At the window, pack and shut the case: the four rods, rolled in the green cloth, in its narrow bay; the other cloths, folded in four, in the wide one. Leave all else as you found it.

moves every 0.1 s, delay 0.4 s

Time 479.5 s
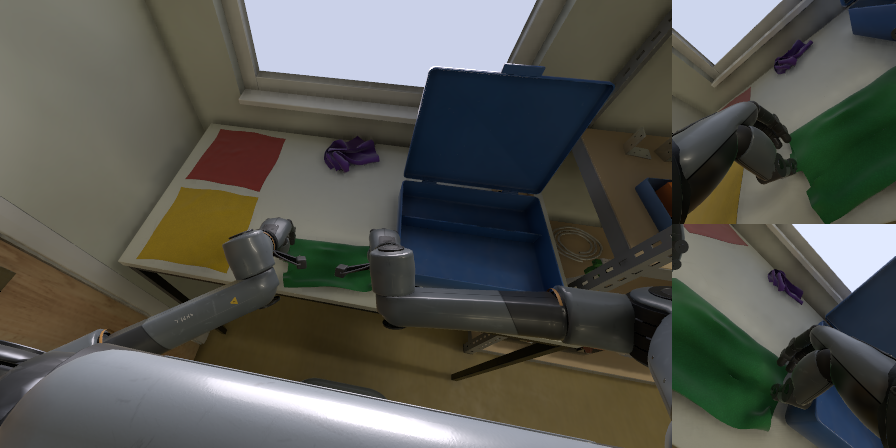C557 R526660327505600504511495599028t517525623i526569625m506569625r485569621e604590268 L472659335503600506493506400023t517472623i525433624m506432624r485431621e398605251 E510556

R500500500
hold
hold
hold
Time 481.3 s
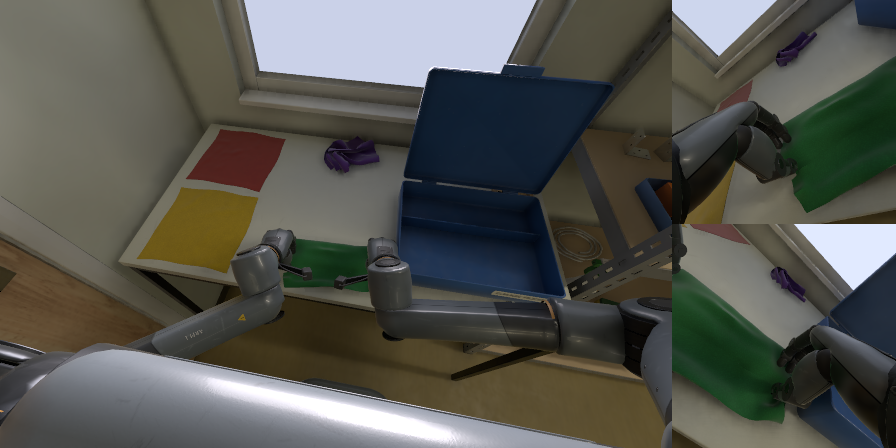C557 R526665325504600507511493599025t516526623i525567624m506568625r485569621e603594266 L472665332503600507499507400026t517474624i525432625m506432625r485431621e401608247 E510556

R500503500 L500502500
R500503500 L501502500
R500502500 L501502500
R500502500 L500502500
R500503500 L500503500
R500503500 L500503500
R501503500 L500502500
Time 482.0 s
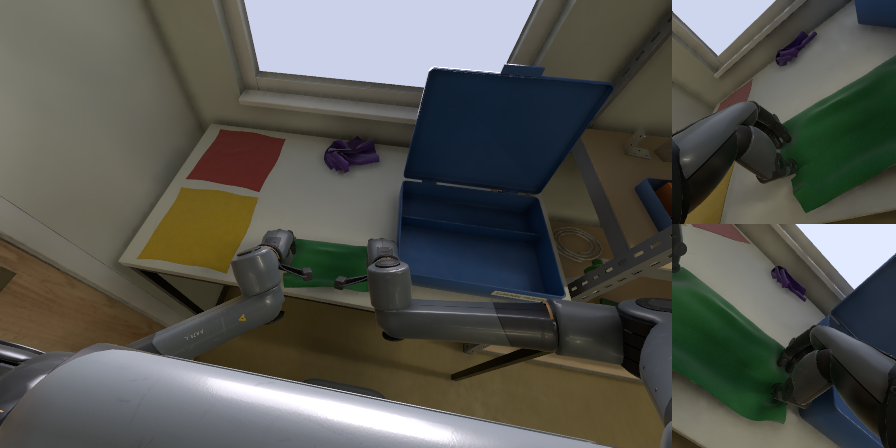C557 R526666325504600507511493599025t516526623i525567624m506568625r485569621e602594266 L472665332503600507499507400026t517474624i525432625m506432625r485431621e401608247 E510556

Rt501499501 L500503501
hold
Lt500501500
hold
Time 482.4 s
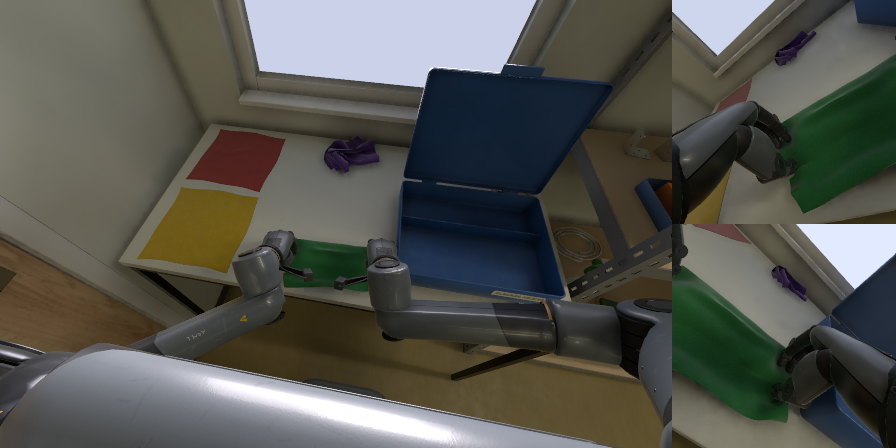C557 R525667325504600507511493599025t516526623i525567624m506568625r485569621e602594266 L472666333504600507499507400026t517474624i525432625m506432625r485431621e401608247 E510556

Rt501498500
hold
Rt501505500i500497500m500494499r500495500 Lt500496500i499506499m500506499r501506500
R500503501t500504500
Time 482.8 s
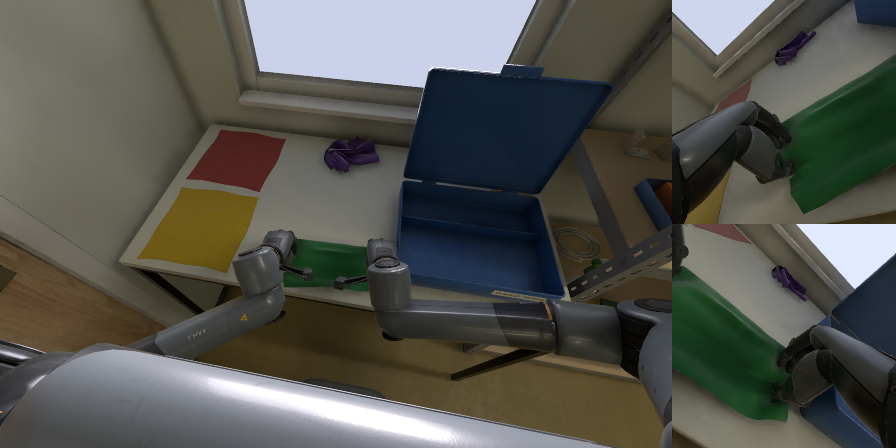C557 R525667325504600507511493599024t516527624i525567624m506568625r485569621e602594266 L472666333504600507499507400026t517474623i525432625m506432625r485431621e401608248 E510556

Ri500497500r500495500 Lt500495500i499506500m500506500r501506500
R501502501t500504500i500496500m500496500r500495500 Lt500496500i500504500m500505500r501506500
R501502501m500496500r500495500 Lt500496500i500504500m500505500r501506500
Rt500504500i500496500m500496500r500495500 Lt500496500i500505500m500505500r501506500
Rt500504500i500496500m500496500r500495500 Lt500496500i500504500m500505500r501506499
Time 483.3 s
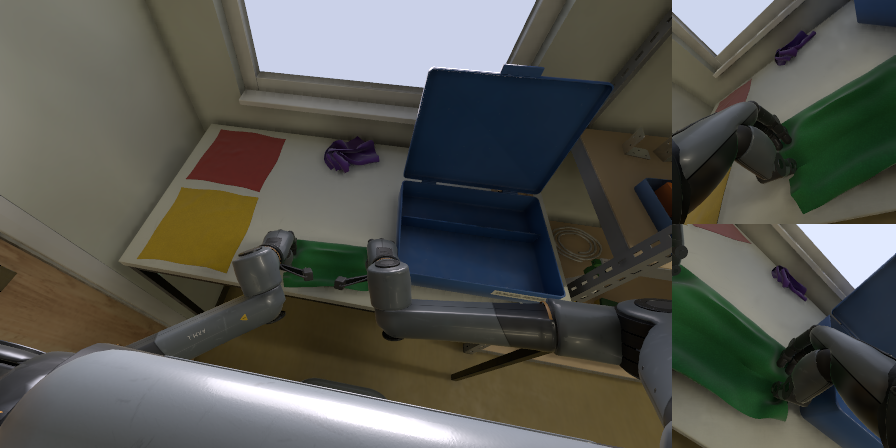C557 R525667325504600507511493599021t517528623i525566624m506565625r486566621e602594266 L472666333504600507499507400023t517473623i525435625m506434625r486434621e401608248 E510556

Rt500504500i500496500m500496500r500495500 Lt500496500i500505500m500505500r501506499
R501503500t501504500i500496500m500496500r500495500 Lt500496500i500505500m500505500r501506500
Rt501504500i500496500m500495500r500495500 Lt500495500i500505500m500506500
Rt501504500i500496500m500495500r500495500 Lt500494500i499506500m500506500r500505500
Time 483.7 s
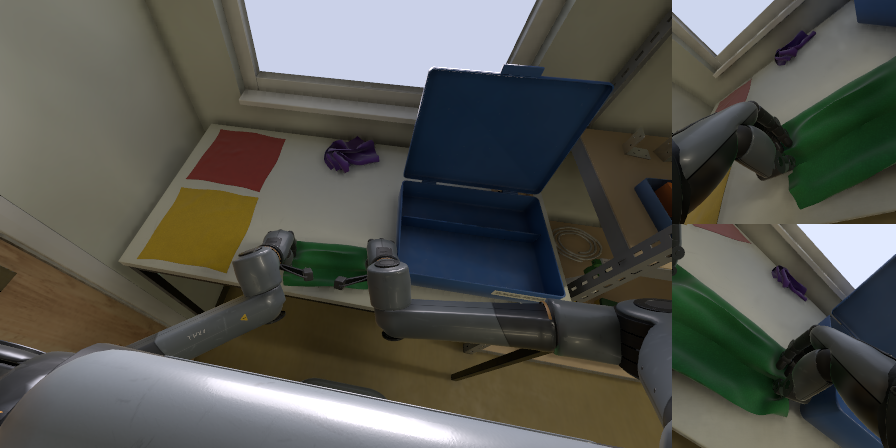C557 R525667325504600507511493599011t516533623i525562624m506559624r486560621e602594266 L472666333504600507499507400011t516468623i525441625m506442625r486442621e401608247 E510556

Rt500504500i500495500m500495500r500494500 Lt501493500i499506499m500506499
Rt500505500i500495500m500495500 Lt501495499m500503499
Rt500501500i499494500m500494500 Lt502486495i499508497m500505497
R501503500i499493499m500498499 Lt503476491i499513495m500508496
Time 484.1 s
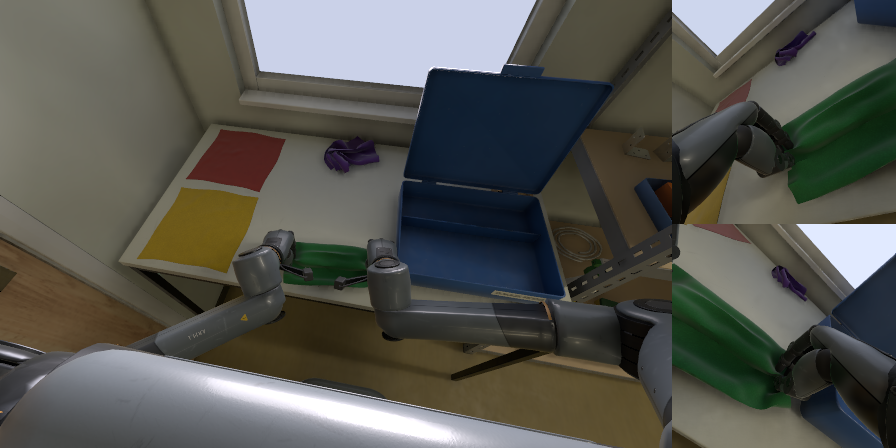C557 R525667325504600507511493599002t517537623i524557625m506554624r487554621e602594266 L473666333504600507499507400003t516466624i524446625m506447625r487449621e401608248 E510556

R501503500t501508498m500496498 Lt504469487i499517492m500510495
Rt502519494i499490496m500494497 Lt505471488
Rt504528489i499486493m500491495
Rt504531487i499483492m500490495
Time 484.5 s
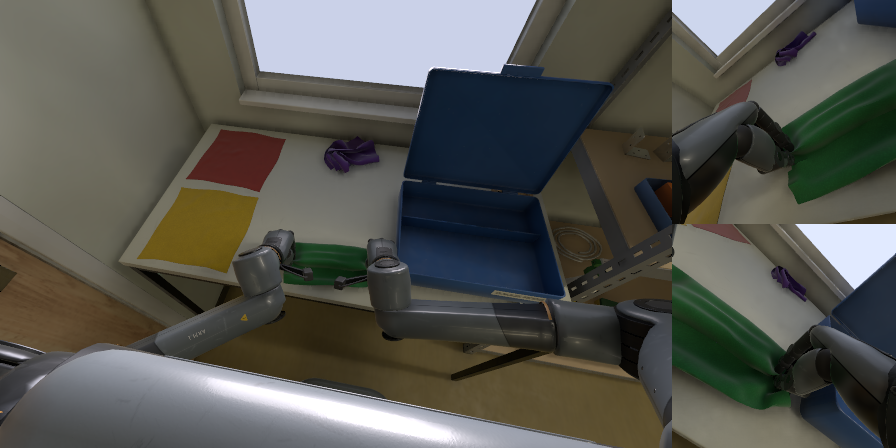C557 R525667325504600507511492599000t516537625i524555626m506551626r487548621e602594266 L473666333504600508499508400000t516464624i524449625m506450625r487453621e401608248 E510556

R500503501 L500502501
hold
L500503501
R501502501 L500503501
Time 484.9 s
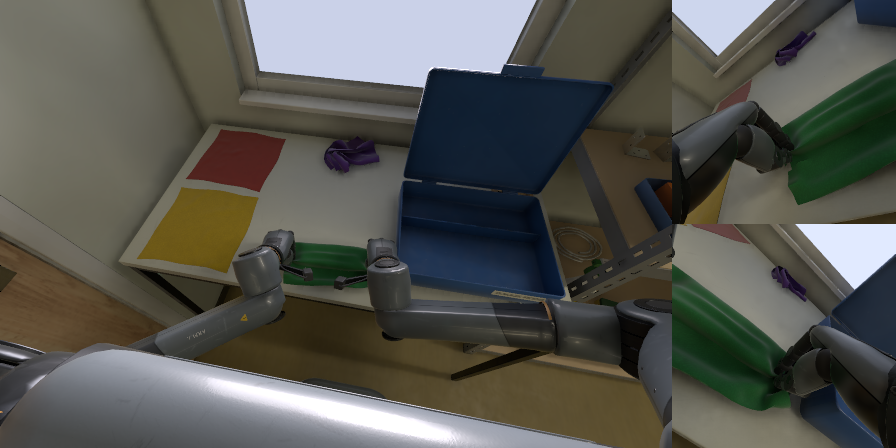C557 R525667325504600507511492599000t516537624i524553626m506551626r487548621e602594266 L473666333504600508499508400000t515460623i524448625m506453624r487453621e401608247 E510556

hold
R500502502 L500503501
hold
R500503502 L500503501
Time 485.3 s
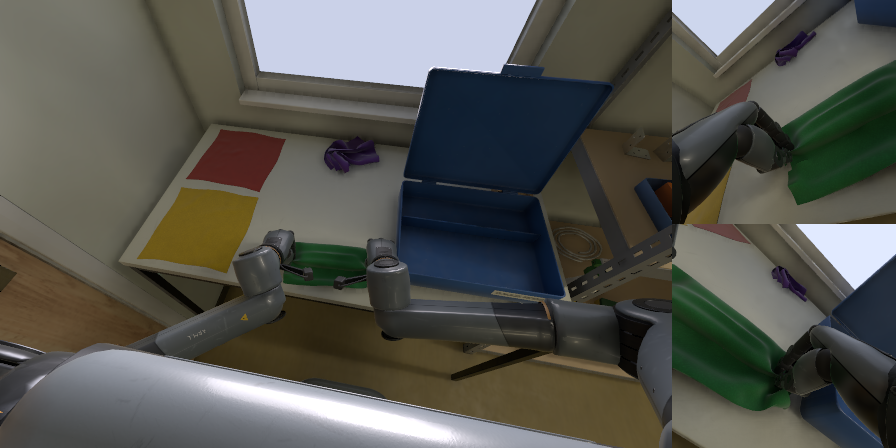C557 R525667325504600507511492599000t516539624i524553625m506551626r487548621e602594266 L473666333504600508499508400000t515460623i524448625m506453624r487453621e402608248 E510556

hold
hold
hold
L500502500
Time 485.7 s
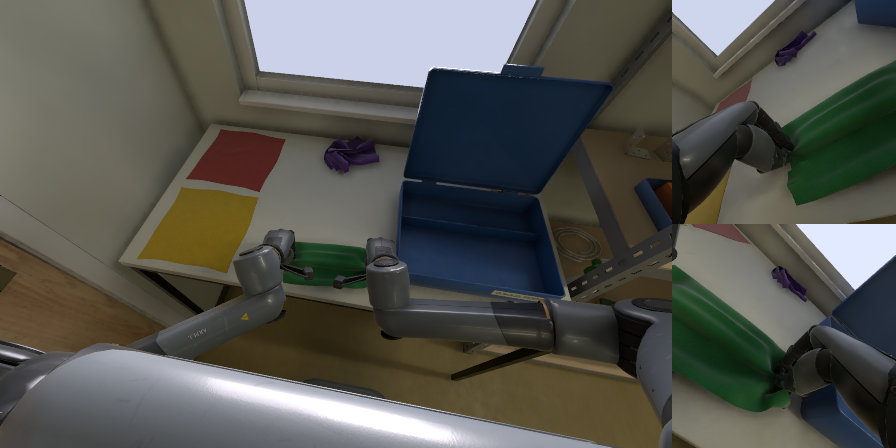C557 R525667326504600507511492599000t516539624i524553625m506551626r487548621e602595266 L473666333504600508499508400000t515460623i524448625m506453624r487453621e402608248 E510556

hold
hold
L500503501
hold
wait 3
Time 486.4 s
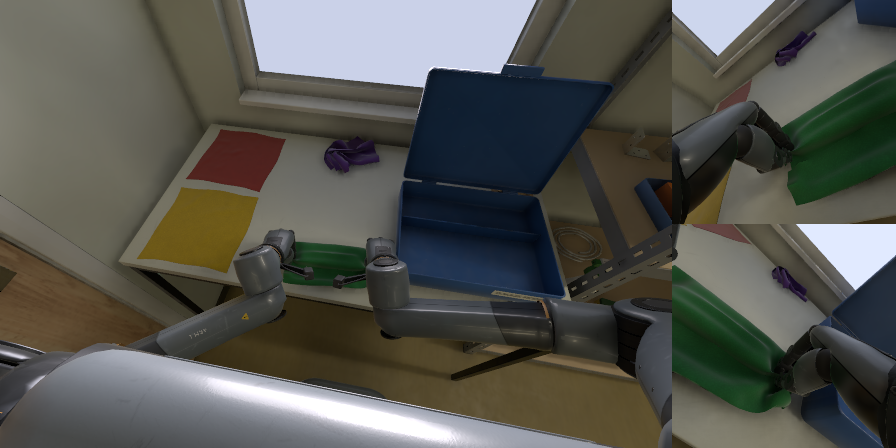C557 R525667326504600507511492599000t516539624i524553625m506552626r487548621e602595266 L473666334504600508499508400000t515460623i524448625m506453624r487453621e402608248 E510556

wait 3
R501502500 L499502500
R501501500 L499501500499500500500
R501499501 L500499500
R501497501 L500497501
R501495501500500499500 L500496501500501500500
R500495501 L500495501
R500495502 L500495501500501500500
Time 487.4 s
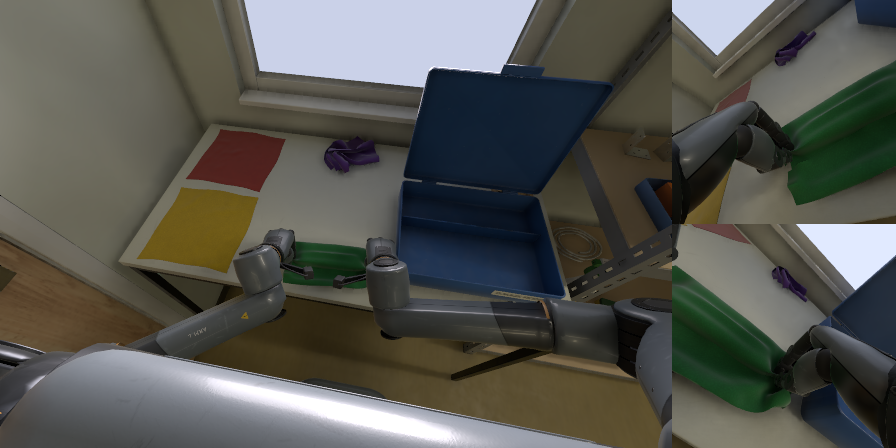C557 R525667326504600507511493599000t516539624i524553625m506552626r487548621e602595266 L473666333504600507499507400000t515460623i524448625m506453624r487453621e402608248 E510556

R500494502499500500500 L500494502499502500500
R500494501 L500494502
R500495501 L500494502500502501500
R500495502 L501495502
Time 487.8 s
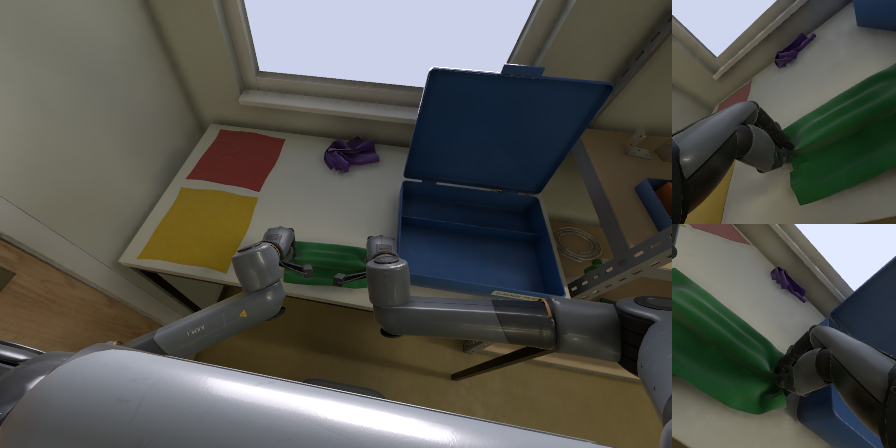C557 R525665326505600507511493599000t516539624i524553625m506552626r487548621e602594266 L473664333504600507498507400000t515459623i524448625m506453624r487453621e401608248 E510556

R500495503 L501495503500502500500
R500495503 L501495503500502499500
R500495503 L501496503500502500500
R500501500 L499501500500500500500
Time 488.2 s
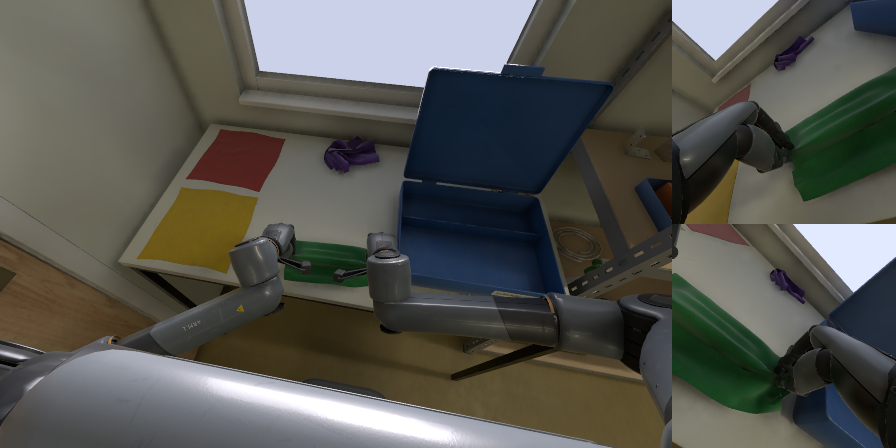C557 R525663327505600506511494599000t516539624i524553625m506552626r487548621e602593267 L473662334503600506495506400000t515459623i524448625m506453624r487453621e400607249 E510556

Lt505475489
L500502500
R500500500
hold
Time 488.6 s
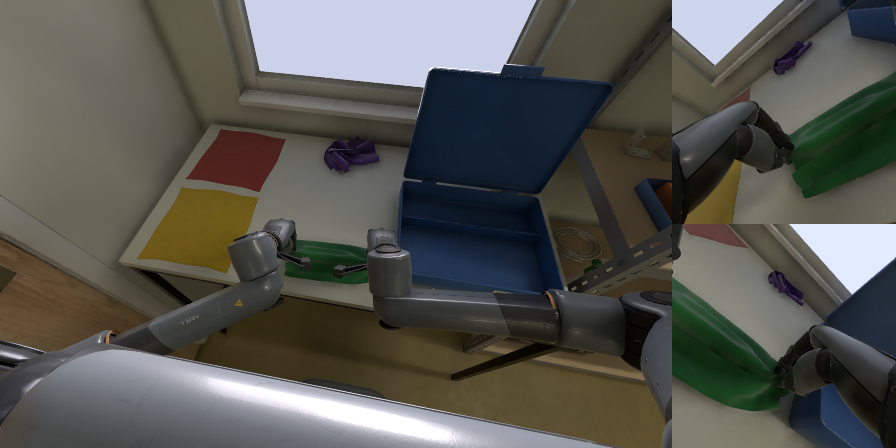C557 R525661328505600506511493599000t516539624i524553625m506552626r487548621e602592268 L473659336504600506493506400000t515458623i524448625m506452624r487453621e400606251 E510556

hold
hold
hold
hold
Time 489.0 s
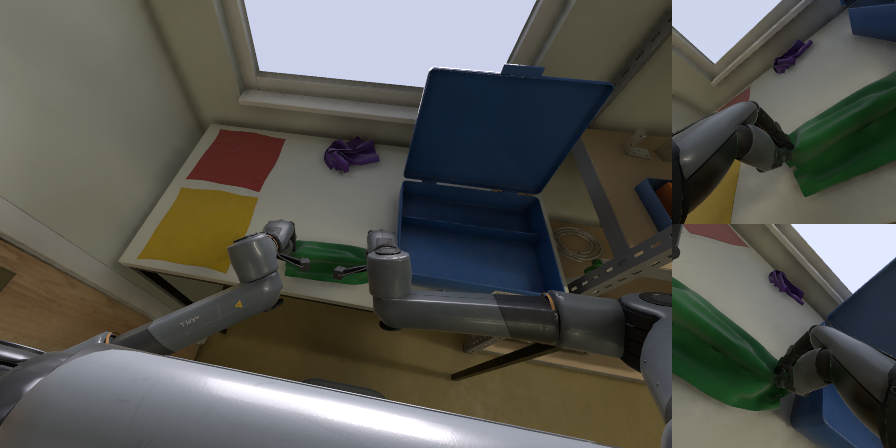C557 R525661327505600506511494599000t516539624i524553625m506552626r487548621e602593267 L473660335504600506493506400000t515457623i524448625m506452625r487453621e400606251 E510556

hold
hold
hold
hold
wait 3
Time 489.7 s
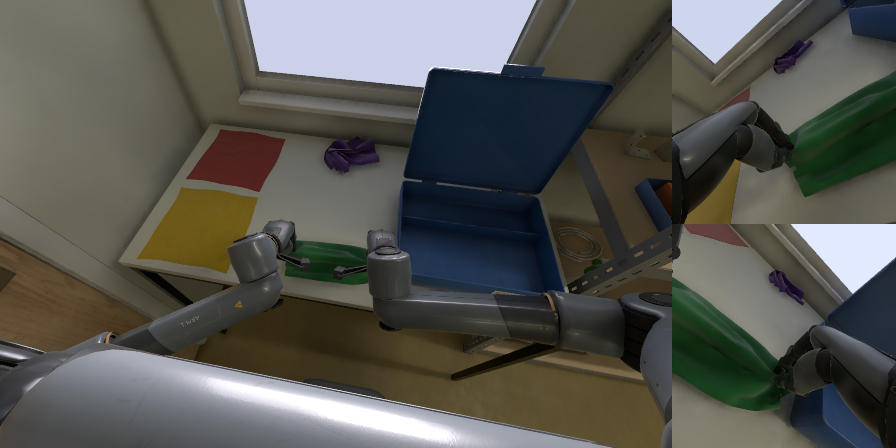C557 R525661327505600506511494599000t516539624i524553625m506552626r487548621e602593267 L473660335504600506493506400000t515457623i524448625m506452625r487453621e400606251 E510556

hold
hold
hold
hold
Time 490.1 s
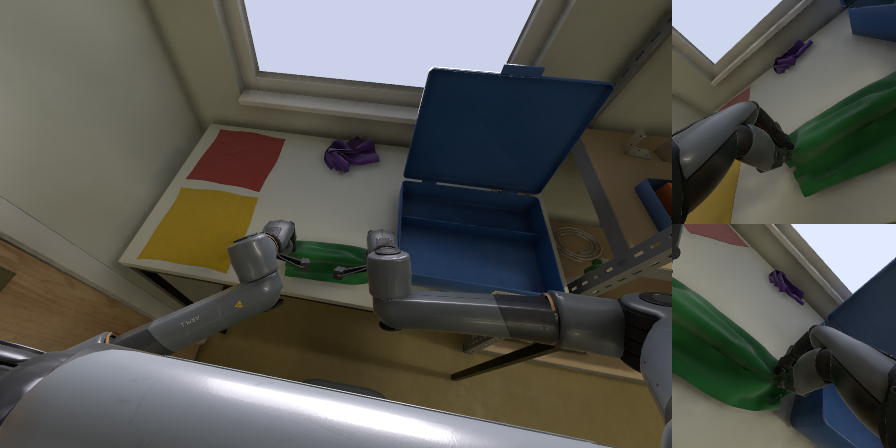C557 R525661327505600506511494599000t516539624i524553625m506552626r487548621e602593267 L473660335504600506493506400000t515457623i524448625m506452625r487453621e400606251 E510556

hold
hold
hold
hold
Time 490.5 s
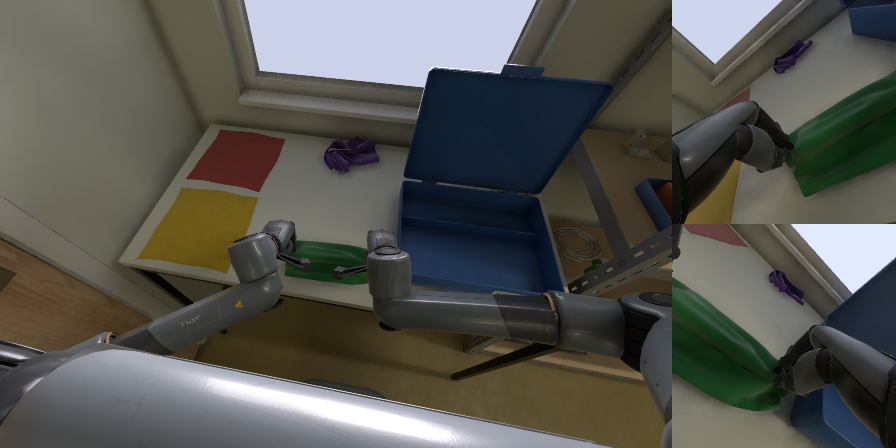C557 R525661327505600506511494599000t516539624i524553625m506552626r487548621e602593267 L473660335504600506493506400000t515457623i524448625m506452625r487453621e400606251 E510556

hold
hold
hold
hold
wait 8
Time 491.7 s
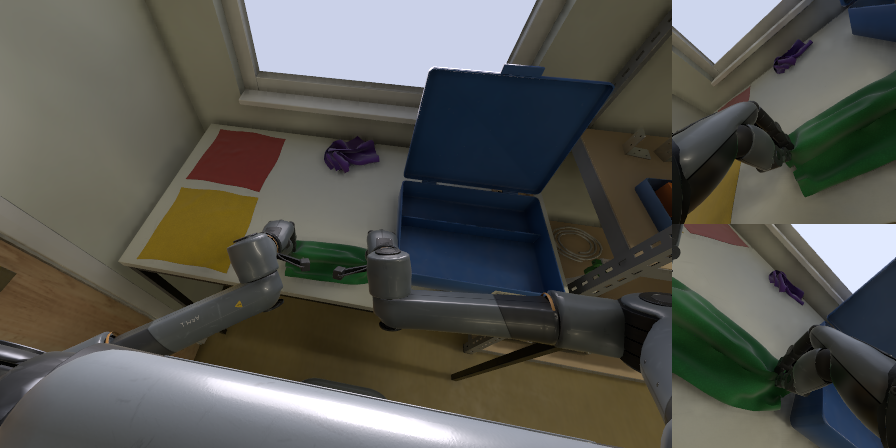C557 R525661327505600506511494599000t516539624i524553625m506552626r487548621e602593267 L473660335504600506493506400000t515457623i524448625m506452625r487453621e400606251 E510556

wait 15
R500501498501500500500 L501501499501501500500
R500502497502500501500 L501501497502502500500
R500503495504500501500 L501503495503503500500
R500504494505500501500 L501504495504504499500
R500504493505500501500 L501505494505505499500
R500505493506500501500 L501505493506506499500
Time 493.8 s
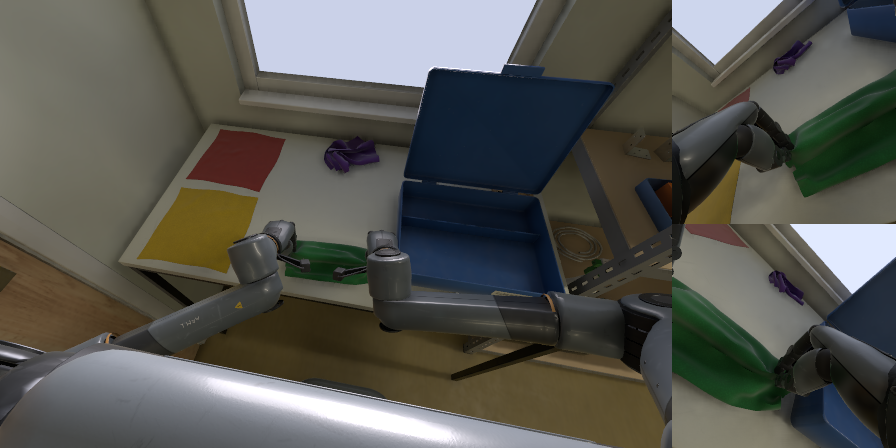C557 R525662327505600506511493599000t516539624i524553625m506552626r487548621e602593267 L473660335504600507493507400000t515457623i524448625m506452625r487453621e400606250 E510556

R499505493506499501500 L501504493506506499500
R499504493505499501500 L501504493505505499500
R499503495503500500500 L501504495503504499500
R500502497502500500500 L500503497502502499500
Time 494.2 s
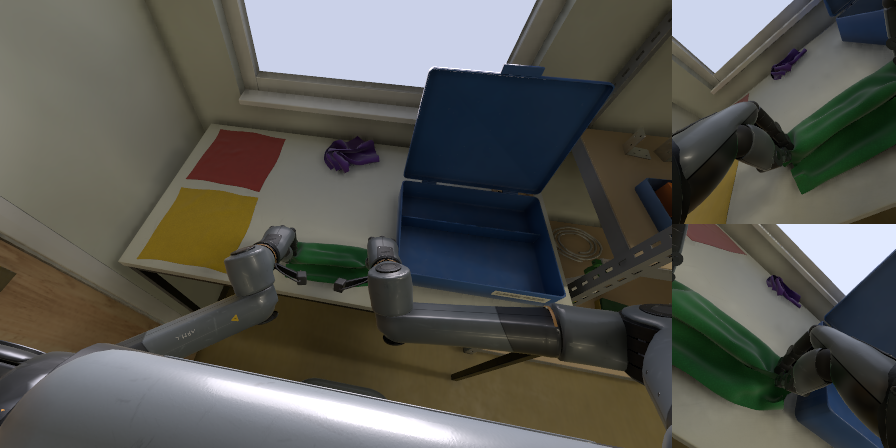C557 R525663325503599514511486598000t516539624i524553625m506552626r487548621e603595264 L474662333505599513486514402000t515457623i524448625m506452625r487453621e398605247 E510556

L500501499
R500501500
L500500500500501500500
hold
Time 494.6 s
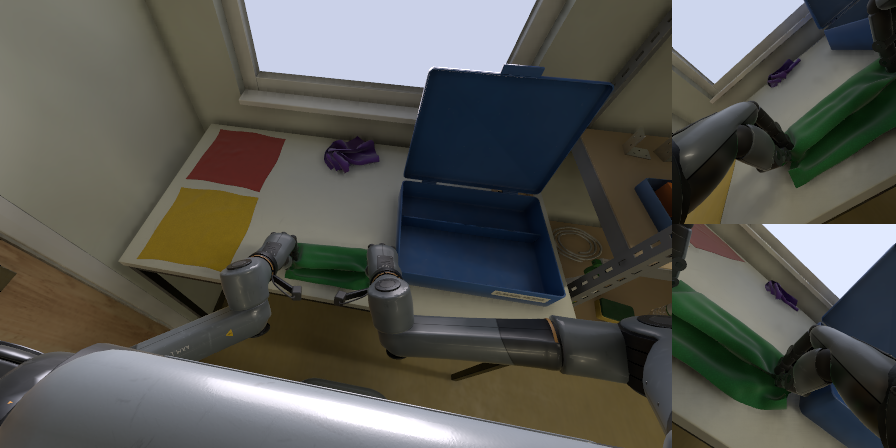C557 R524665323502598520511480597000t516539624i524553625m506552626r487548621e603597262 L474664331508598519480520404000t515457623i524448625m506452625r487453621e397604243 E510556

L500500500500500500500
hold
R500499499501500500500t504525489i499486494m500491495r500501500 L500500499501500500500t505480491i499515494m500506496r500498500
R500499499502500500500t503511495i500496497m500500497r499508500 L500499498502501499500t503493497i500504498m500497499r499492501
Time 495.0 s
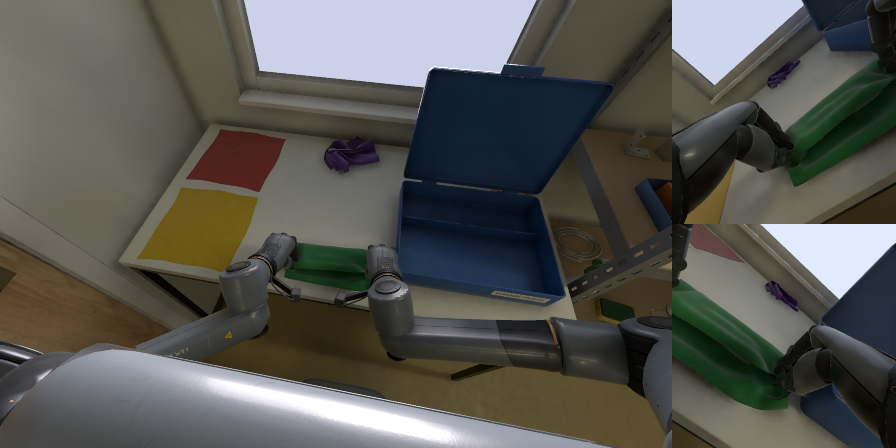C557 R524665322502598521510479597000t516539624i524553625m506552626r487548621e603597261 L474664331508598520479521405000t515457623i524448625m506452625r487453621e397604242 E510556

R500499499503500500500t502495499i501511501m500511500r499512501 L501499498503501499500t502509500i501491500m500490500r499488501
R499498499504500499500t501489500i501512500m500512500r499515500 L501498499504501499500t502514501i501491499m500487500r499484501
R499499499504500499500t501486501i501512500m500513500 L500499499504501499500t502516501i501486499r499489500
R500499499504500500500t500491501i501505499m500506499r499507499 L500499498503501499500t501510501i501491500m500491500
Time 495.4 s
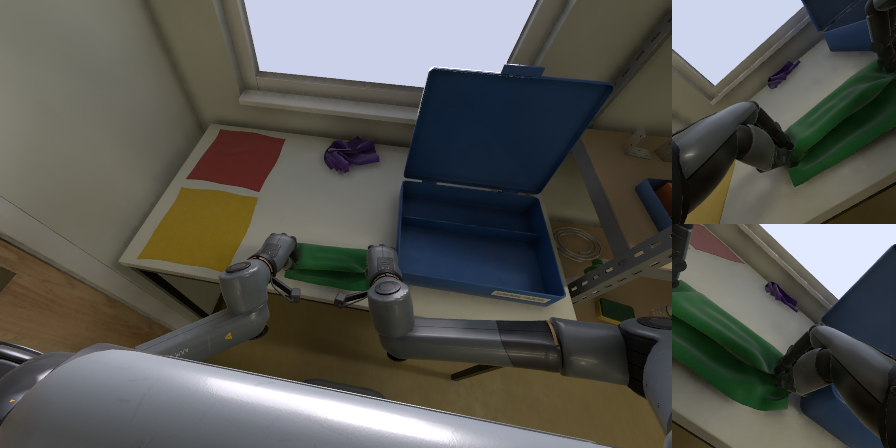C557 R524665322502598522510478597000t516539624i524553625m506552626r487548621e603597261 L474664330508598520479522405000t515457623i524448625m506451625r487452621e397604242 E510556

R500499499504500500500t500497500m500502499r500503500 L500498498503501499500t500503500i500495500m500495500
R500498499503501499500e499500502 L501498498504501498500
R499498499503500499500 L501499498504501498500i500501500
R499499499504500500500 L501499499504501499500
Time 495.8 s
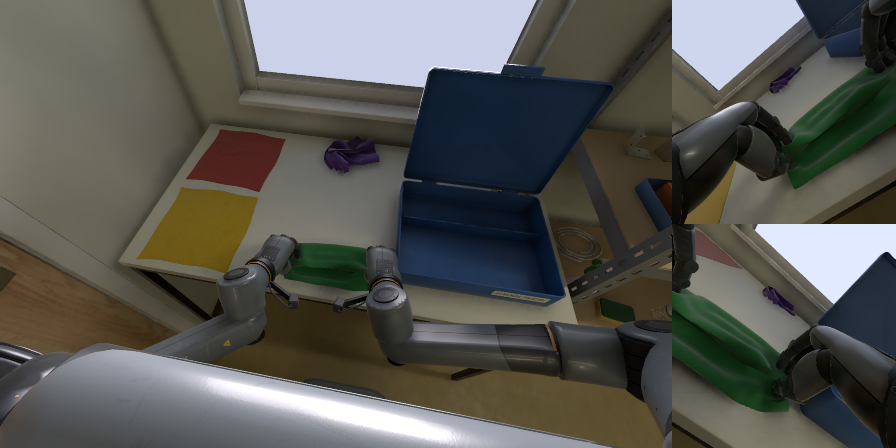C557 R524664322503596526510473596016t517531624i525564625m506563625r486562621e603598260 L475663330510596525478526406013t517469623i525439624m506440624r486437622e397604239 E510556

R499500499503500500500 L500499499
R500499500
hold
hold
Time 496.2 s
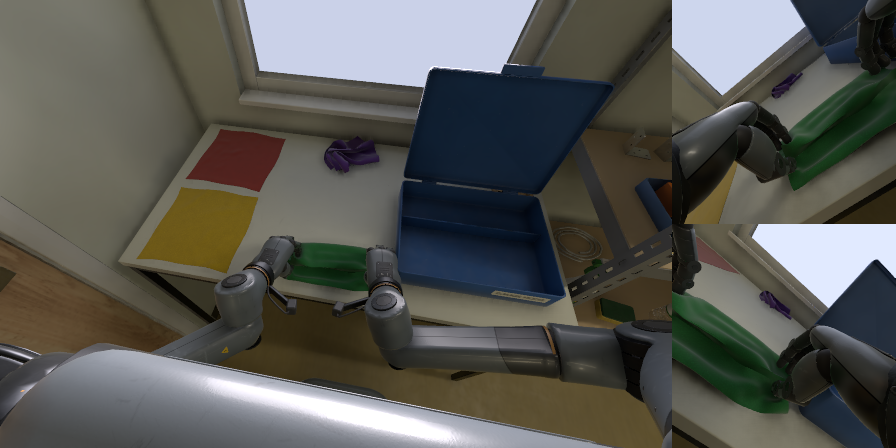C557 R524663322504595532510468594020t517529624i525565624m506566624r486565621e603598260 L475662329513594530477533408021t517472623i525435624m506435624r486435621e398604235 E510556

hold
R499501500 L500501500
L501501501
R499502501 L501502502501500499500
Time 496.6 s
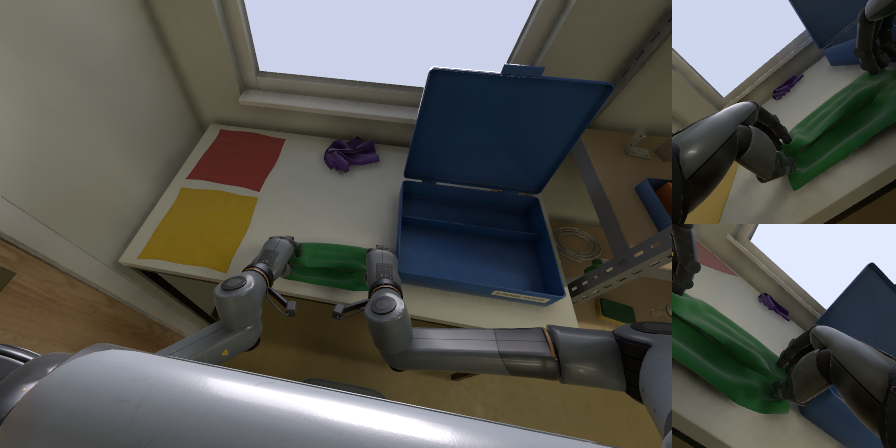C557 R524663322504594534510466593020t517529624i525565624m506566624r486565621e603598260 L475662329513594532477534409021t517472623i525435624m506435624r486435621e398604233 E510556

R499502502 L501503501
R499502502 L500503501
R499502501 L501502501
R499502501 L501502501
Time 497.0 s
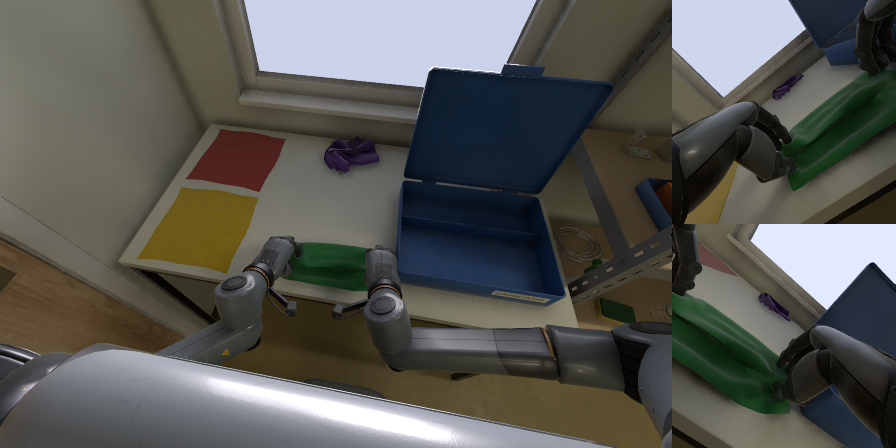C557 R524664322504594534510466593020t517529624i525565624m506566624r486565621e602598260 L475662330513594532477534409021t517472623i525435624m506435624r486435621e398605234 E510556

R499502501 L501502501
hold
hold
hold
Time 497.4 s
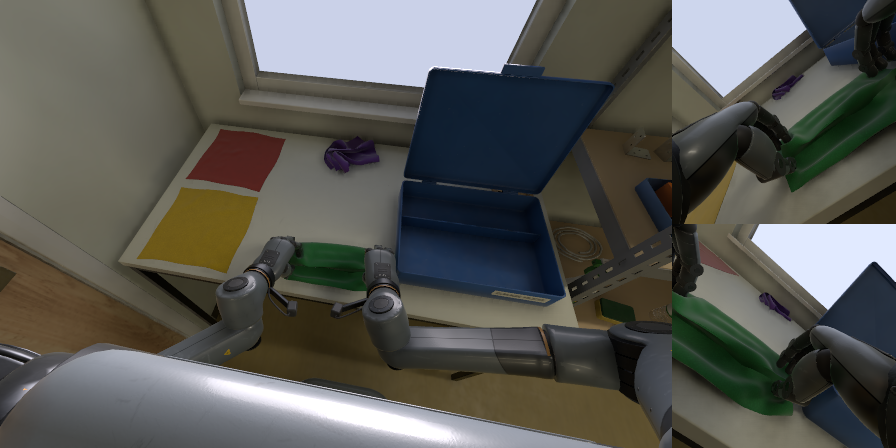C557 R523665323504594534510466593020t517529624i525565624m506566624r486565621e602599260 L475664330514594532477535409021t517472623i525435624m506435624r486435621e399606233 E510556

hold
hold
R500501500 L500501500
hold
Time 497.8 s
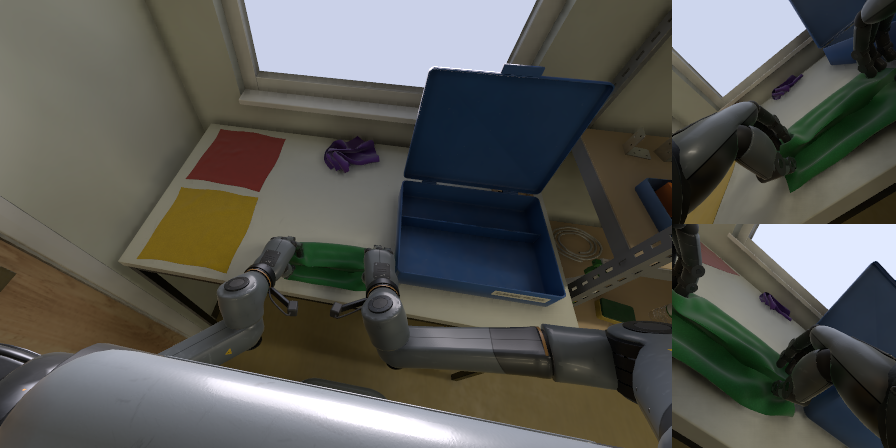C557 R523665323504594534510466593020t517529624i525565624m506566624r486565621e601599260 L476664330514594532477535409021t517472623i525435624m506435624r486435621e400606233 E510556

R500501500
L500501500
hold
hold
Lt500500501
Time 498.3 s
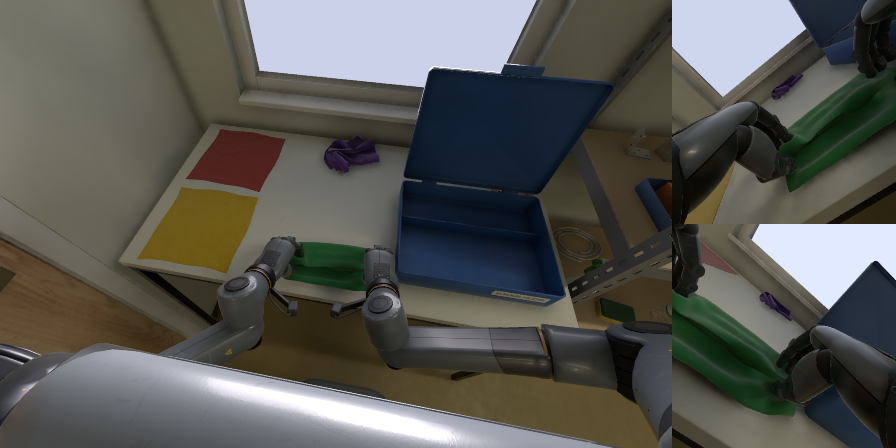C557 R523665323504594534510466593020t517529624i525565624m506566624r486565621e601599260 L476664330514594532477535409020t517472623i525435624m506435624r486435621e400606233 E510556

hold
hold
hold
R500501500
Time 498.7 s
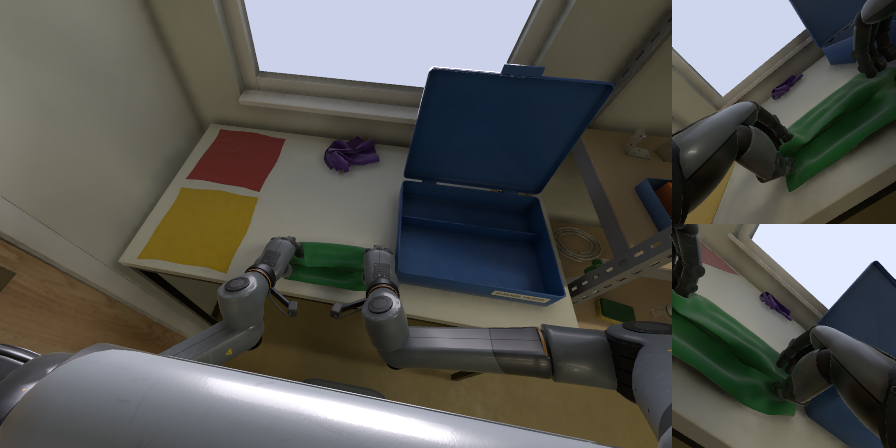C557 R523665323504594534510466593020t517529624i525565624m506566624r486565621e601599260 L476665330514594532477535409020t517472623i525435624m506435624r486435621e400606233 E510556

R499501498 L500501499
R499501496 L499501497t500501500
R499501494 L499501495
R499501493 L499501494
R499502492 L499502493t500502500
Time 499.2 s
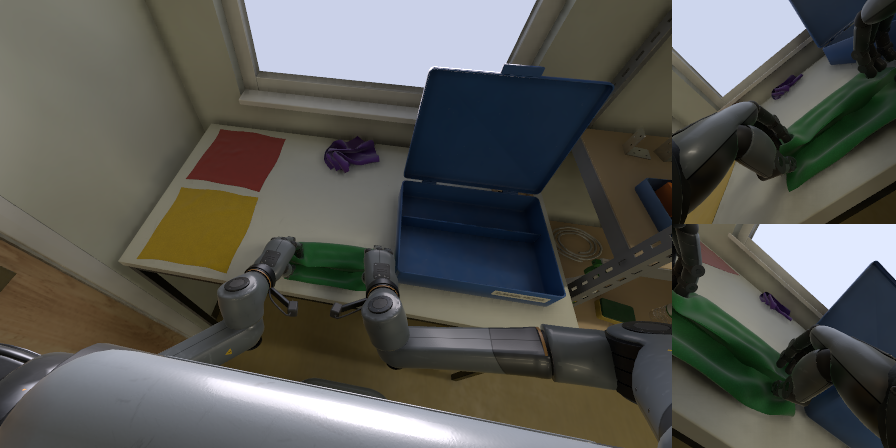C557 R523665323504594534510466593020t517529624i525565624m506566624r486565621e601599260 L476664330514594532477535409020t517471624i525435624m506435624r486435621e400606233 E510556

R499502492 L499502493t500503500
R499503492 L499502494
R499503492t499497501 L499502494
R498503491t499495501 L498502493t499505500
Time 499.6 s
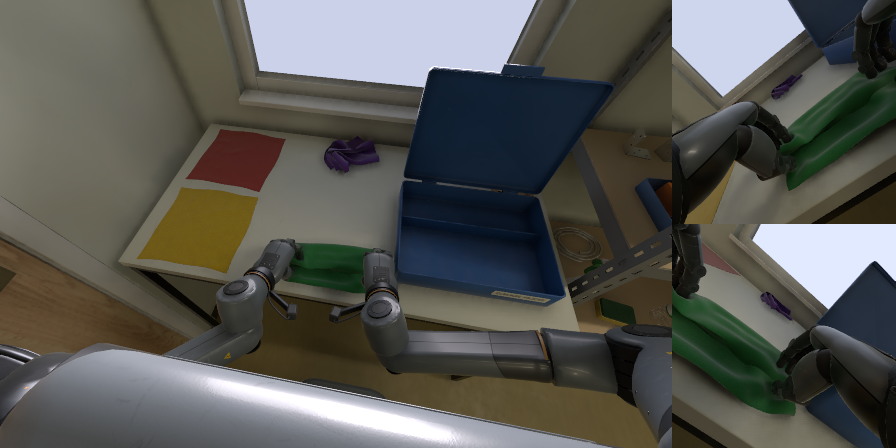C557 R523666321504594534510466593019t517530623i525565624m506566624r486565621e601600259 L475665328514594532477535409019t517470624i525435624m506435624r486435621e400606231 E510556

R498503491 L498503493t499505501
R499503491t499493501 L499503493t499506501
R499504492t499492502 L499503493t500505501r500501499
R499504492t499491502 L499503494t500500501i500502499m500501499r500505499
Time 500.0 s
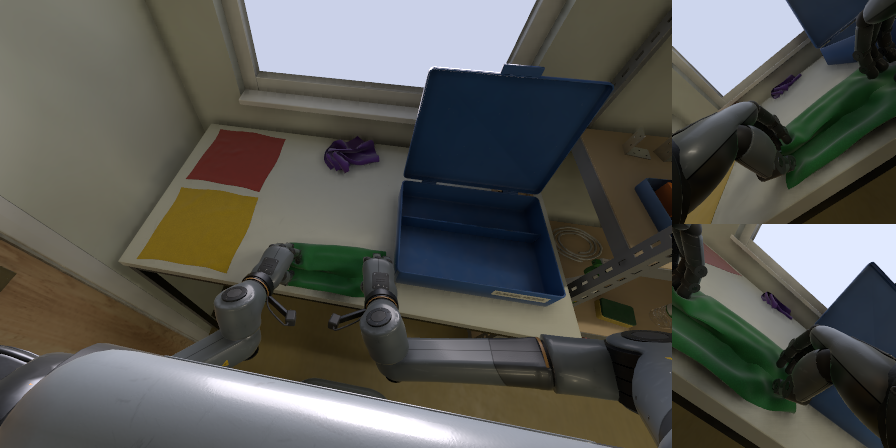C557 R522666318503594534510466593017t517532623i525565624m506566624r486565621e601601258 L475665326514594532477535409018t517469623i525435624m506435624r486435621e400605229 E510556

R499504491t500490502 L499503493t500496499i500504499m500502499
R499504491t500489502 L499503493
R499504491t500488502 L499502493m500502500
R499504491t499487502 L499501494t500502501r500501500
